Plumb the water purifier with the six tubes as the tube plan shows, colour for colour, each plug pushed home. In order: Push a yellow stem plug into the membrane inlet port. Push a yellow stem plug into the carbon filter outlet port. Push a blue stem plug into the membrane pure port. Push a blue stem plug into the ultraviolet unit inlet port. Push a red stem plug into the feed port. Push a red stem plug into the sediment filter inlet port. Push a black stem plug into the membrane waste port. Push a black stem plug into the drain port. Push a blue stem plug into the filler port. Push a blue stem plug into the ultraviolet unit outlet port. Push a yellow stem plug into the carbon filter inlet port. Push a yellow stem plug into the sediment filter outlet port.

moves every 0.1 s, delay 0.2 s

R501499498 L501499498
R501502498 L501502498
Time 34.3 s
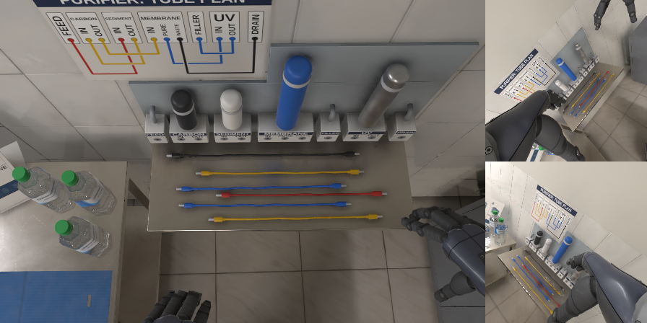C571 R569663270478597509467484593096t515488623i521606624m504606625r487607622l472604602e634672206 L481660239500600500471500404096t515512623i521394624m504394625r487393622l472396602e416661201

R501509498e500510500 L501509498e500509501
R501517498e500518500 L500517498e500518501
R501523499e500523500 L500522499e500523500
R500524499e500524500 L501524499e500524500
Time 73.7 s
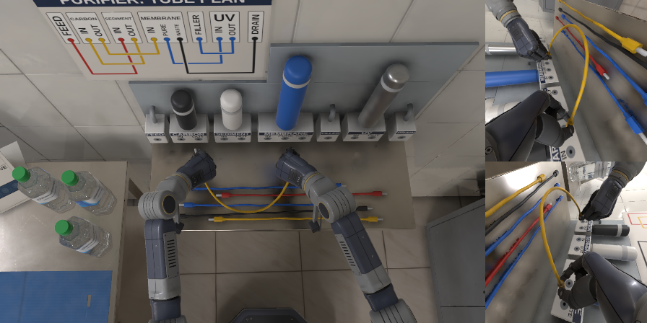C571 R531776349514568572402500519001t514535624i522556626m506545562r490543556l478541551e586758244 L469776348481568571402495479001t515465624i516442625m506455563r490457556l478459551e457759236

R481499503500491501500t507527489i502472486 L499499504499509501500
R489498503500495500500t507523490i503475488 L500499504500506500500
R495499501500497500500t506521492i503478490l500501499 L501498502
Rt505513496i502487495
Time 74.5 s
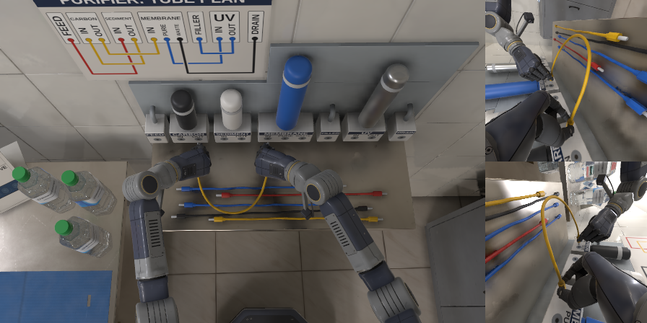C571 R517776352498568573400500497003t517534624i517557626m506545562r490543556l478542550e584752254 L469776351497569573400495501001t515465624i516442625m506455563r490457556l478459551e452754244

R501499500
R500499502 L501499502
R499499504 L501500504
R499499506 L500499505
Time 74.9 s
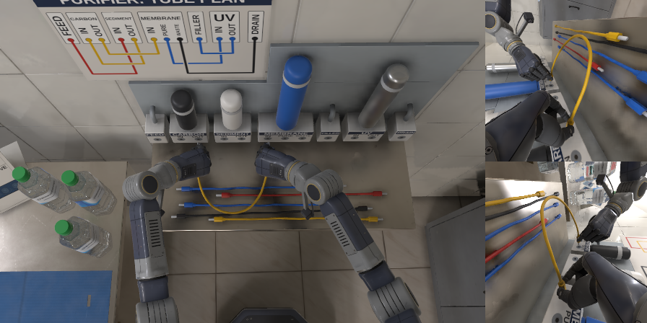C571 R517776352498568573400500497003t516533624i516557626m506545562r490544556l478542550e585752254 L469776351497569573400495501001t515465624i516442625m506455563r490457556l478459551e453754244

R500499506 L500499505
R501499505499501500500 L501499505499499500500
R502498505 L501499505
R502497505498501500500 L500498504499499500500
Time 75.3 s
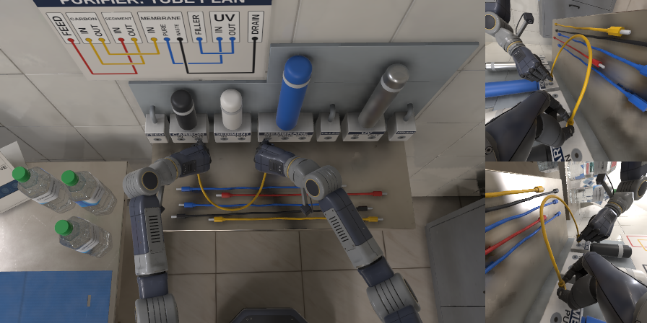C571 R516776355498568573400500497003t516533624i516557626m506545562r490544556l478542550e584750256 L469776354497569573400495501001t515465624i516442625m506455563r490457556l478459551e452753246

R503498505498502500500t501515495i503486495 L500498504500498500500
Rt501517494i503483493 L500499504
Rt501520493i504480492
Rt501523491i503477490
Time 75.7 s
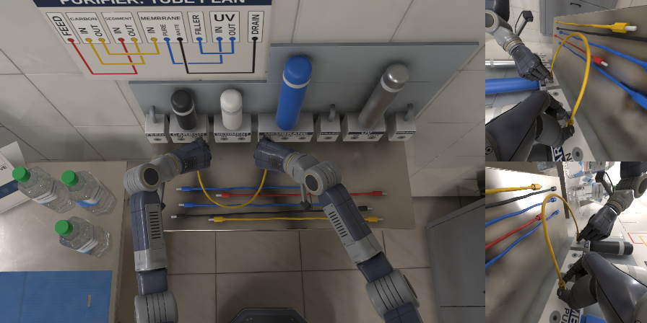C571 R517775356499570571400500498003t516534624i516557626m506545562r490544556l478542550e583748258 L469775356496570572400495500001t516465624i516442625m506455563r490457556l478459551e452751248

Rt502525490i502475488
Rt504527489i496473486 L499499500
Rt508526489
Rt509523491i504477489
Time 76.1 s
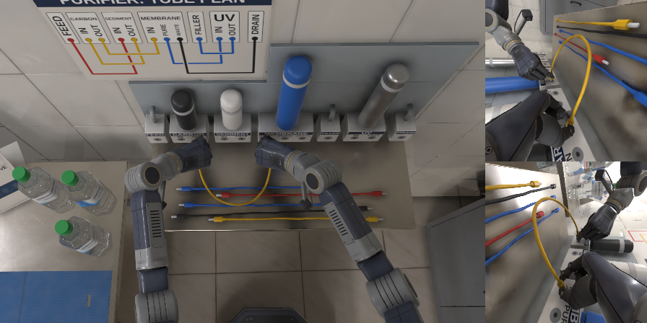C571 R517775357500571571400500499000t514535623i524556626m506545562r490544556l478542550e583748258 L469776356496570571400495499001t516465624i516442625m506455563r490457556l478459551e452751248

R501498501t509527487i505474486 L500499501t505469485i506530484
R501499505t509533483i506469482 L499499505t506467484i507532483
R502499509i507469482 L499499509t505467483
R503499512 L498499512i507533482
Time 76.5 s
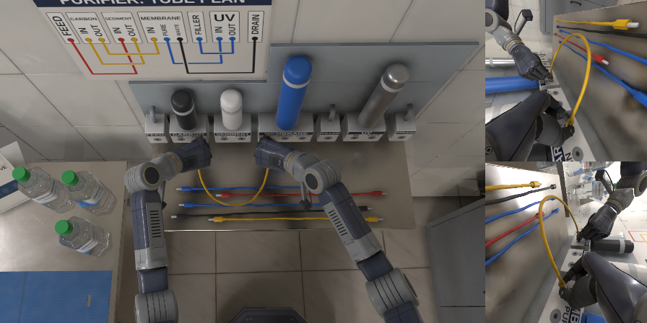C571 R517775357499571571400500499000t513535624i516555625m506545562r490544556l478542550e583748259 L469776356496570572400495499001t516464624i516442625m506455563r490457556l478459551e452751248

R503500514 L497499514
R504500515 L497500514
R504500513 L496500512
hold
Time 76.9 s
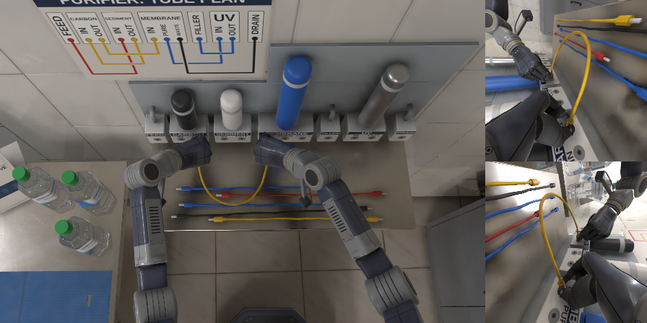C571 R517775359499571571400500499000t516535624i516556625m506545562r490544556l478542550e582745261 L469775358496570571400495500000t517464623i516442625m506455563r490457556l478459551e452749251

L497500511
hold
hold
R503500505 L498500505
R501500501t502526489i505473487 L499500501t500475489i505526488
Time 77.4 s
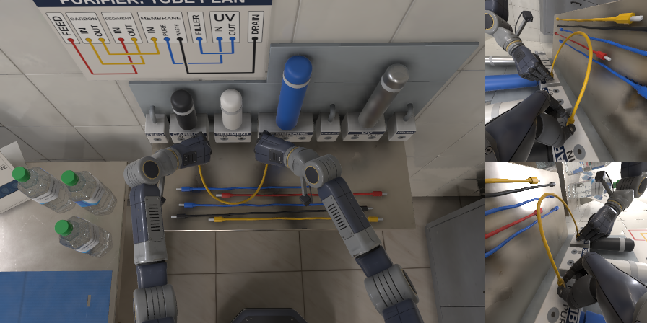C571 R517775360499571570400500498001t518535624i516557626m506545562r490544556l478542550e581745262 L469775359497570571400495500000t519463623i516442625m506455563r490457556l478459551e452748252

R501499499t501509497i502490497 L500500499t500491497i501510497
R501499497t501499500i500501500 L500499498500499500500t501501500i500499500
Rt501498500i500502500 L500499498t501502500i500498500
Rt500497500i499503500 Lt501503500i500497500
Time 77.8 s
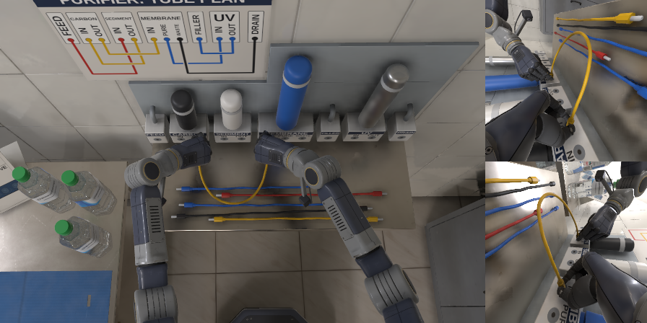C571 R517775360499571571400500499001t517535624i516557626m506545562r490544556l478542550e582746261 L469775359496570571400495500001t518464623i516442625m506455563r490457556l478459551e452749251

Rt500496500i499503500 Lt501503500i500497500
R501498497t499495500i499506499m500499505r500498504l500498503 L501497497t500503500i499497500
R502491494500501500500t498497500i499504499m500498507r500499503l501497504 L501491493500499500500i500498500m500500501r500500501
R506485491500503500500t498499500m500497506r500498507l500498504 L500485488500497500500t498502500m500499503r500501502l501502503
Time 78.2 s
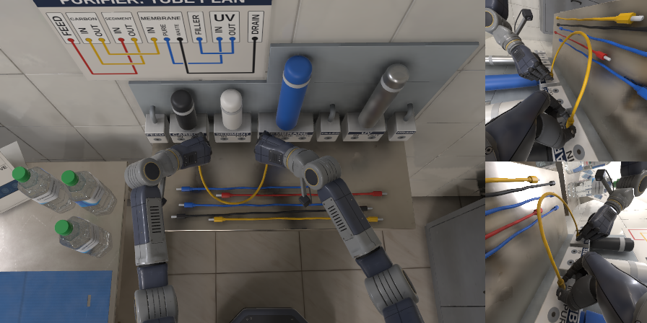C571 R517775360500570571400500499007t517531624i516561626m506545562r490544556l478542550e582747260 L469775359496570571400495499006t519467624i516438626m506455563r490457556l478459551e452750250

R518486488501509500500m500499505r500499503l501498504 L498486480501491500500t497502501i500499500m500501506r500502506l500502505
R529491486501515500500m500501504r500497504l501499505 L497491473501485500500m500502508r500501504l500501504
R533494485501517501500m500501504r500498503 L498494469501482500500r500503504l500501502
R533496486501518501500r500499503 L497496469501481499500t499500500m500499503r500502504l500500502
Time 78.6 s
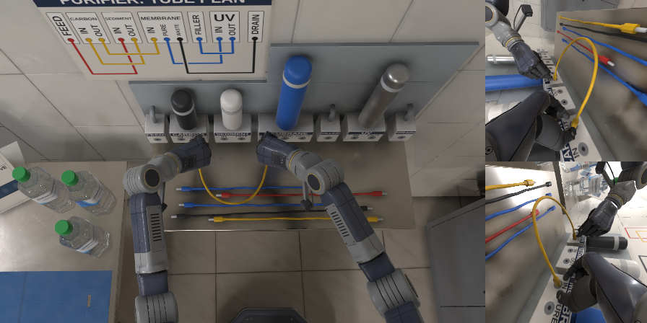C571 R521771357504570571400500506010t515528624i515565625m506543569r490541562l478539555e584749257 L468771354491570571400495492010t517470624i516436626m506454566r490458558l479460553e453753245

R532499486500518500500m500500502 L497498470501482499500m500500502
R529500487500518500500r500501501 L497499470501482500500m500500502
R527500487501518499500m500500501r500501501l500500501 L497500470501482500500m500501503r500499501l501500502
R526500487501518499500 L498500470502482500500r500499501
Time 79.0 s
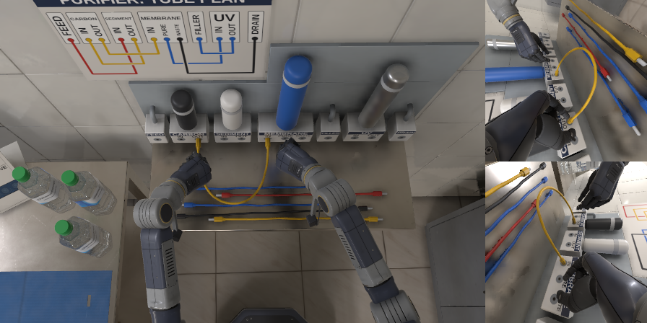C571 R535769350522570568405499532011t515529624i515565625m506543573r490539565l479539559e586756246 L466769340473569567406496465011t516471625i515435626m506456572r490461564l478461557e460762230

R524500487500518500500 L498499469501481499500r500499501
R522500487500518500500 L498499469501481499500r500500501l500500501
R521500487501518499500 L498500470501482500500l500500501
R519500487501518499500 L499501471501482500500
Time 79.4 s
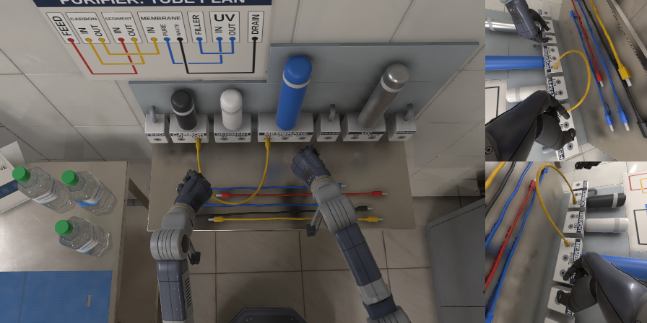C571 R547769345540569560417498556011t515529624i515565625m506543574r490540566l479539560e584761238 L464769327456568558420498441010t515471624i515435626m507457574r490460565l479461558e469766215

R517500488501518500500 L498502471501481500500
R516502488501518500500 L498504471501481500500
R514506489501518500500 L499508473501482499500
R512510490500518500500 L499513477501482499500
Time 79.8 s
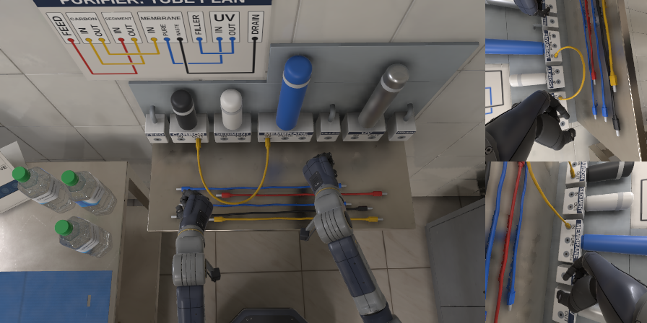C571 R557769339555568548435498576011t515529624i515565625m506543574r490540566l479539560e582762234 L462770314441568545439500421010t515471624i515435626m507457574r490460566l479461559e475766202

R510515493500518500500 L499519483501481500500
R509517496501518500500 L499524489501481500500
R507519499501518500500 L499526495501482500500
R505519501500518500500 L500526499501482499500
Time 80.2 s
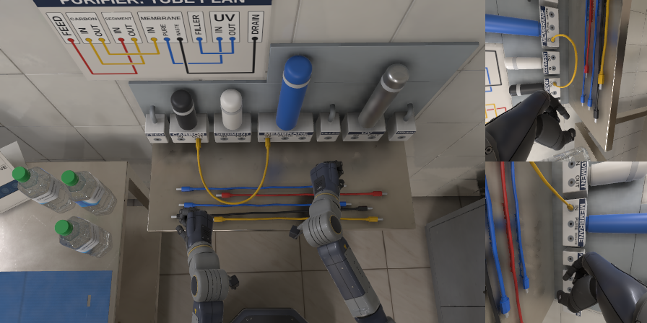C571 R563774335565568532458497591011t515529624i515565625m506543574r490540566l479539560e580763233 L461775303432568528463502407010t515471624i515435626m507457574r490460566l479461559e478765193

R503519502500518500500 L500526501501481499500
R502519501501517500500 L500525504501482500500
R501518500501512500500 L499520516501488500500
R501517499500506500500 L499515529501494499500
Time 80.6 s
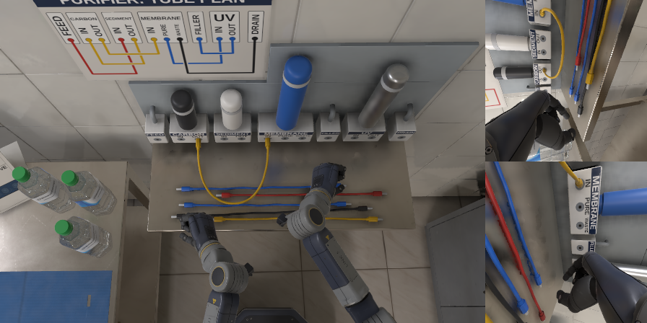C571 R565782334572568514485496599011t515529624i515565625m506543574r490540566l479539560e577761238 L461787302427568509490503401010t515471624i515435626m507457574r490460566l479461559e476766197

R501512499500502500500 L500507540
R500507499 L500500546e482493555
R500504499 L501497544500500500500
R500504499 L499496537
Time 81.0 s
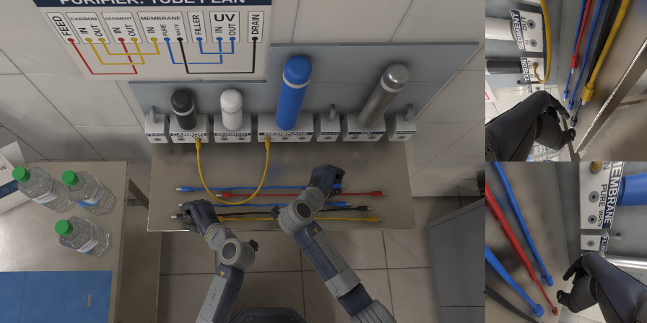C571 R566790334573568505497496600011t515529624i515565625m506543574r490540566l479539560e575759241 L460794313427568501503504400010t515471624i515435626m507457574r490460566l479461559e470766214

L501496526
R500501499 L500497515
L500498506
L501499502
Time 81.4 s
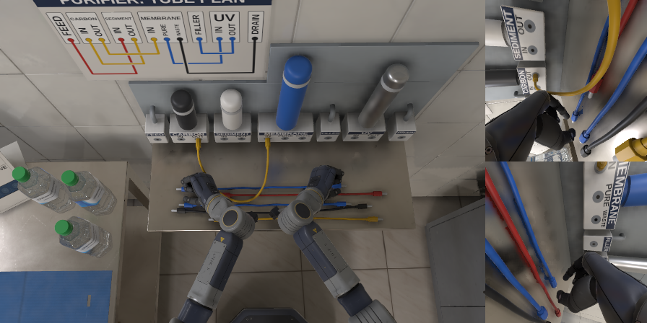C571 R566792335573568505497496600011t515529624i515565625m506543574r490540566l479539560e575759241 L460793329426568500503504400010t515471624i515435626m507457574r490460566l479461559e465762232

hold
Li499501500
R501500499 L500499499
R501503501 L500501500
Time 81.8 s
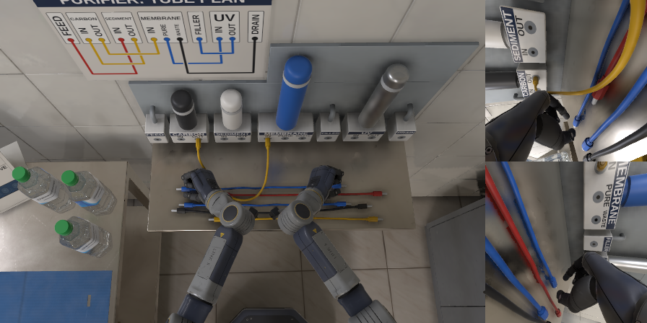C571 R566792334573568506496495600011t515529624i515565625m506543574r490540566l479539560e575759241 L460793332427568501503504400010t515471624i515435626m507457574r490460566l479461559e465761234

R501508503 L500505502
R500510503 L500507502i500500499
R500509502 L500508501
R500507500 L500507500
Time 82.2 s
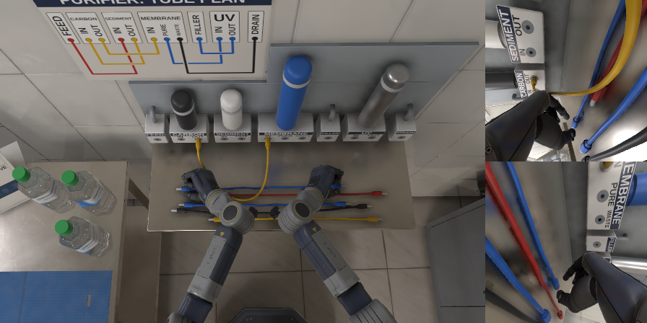C571 R566794335573568505497496600011t515529624i515565625m506543574r490540566l479539560e574759242 L460795333427568501503504400010t515471624i515436626m507457574r490460566l479461559e465761234

R500506499 L501505499i499499500
R500503499
Li499498500
Ri500499500 Lt500498500
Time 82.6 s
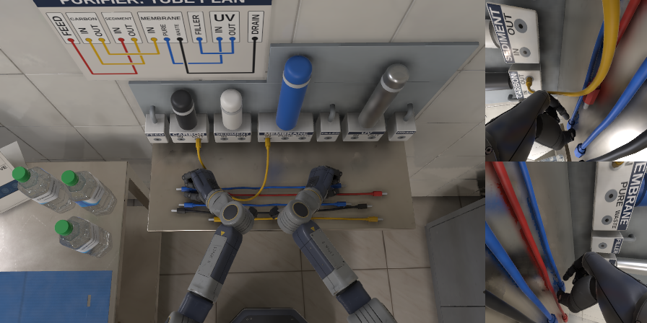C571 R566797336573568505497496600011t515529624i515565625m506543574r490540566l479539560e574759242 L460797333427568501503504400010t515471624i515436625m507457575r490460566l479461559e465761235

Rt500504500i500496500 Lt500495500i500503501
L500500499i500503501
R501500499i500496500 Lt500495500i501504500
Rt500503500i500496500 Lt500495500i501507500
Rt500503500i500496500
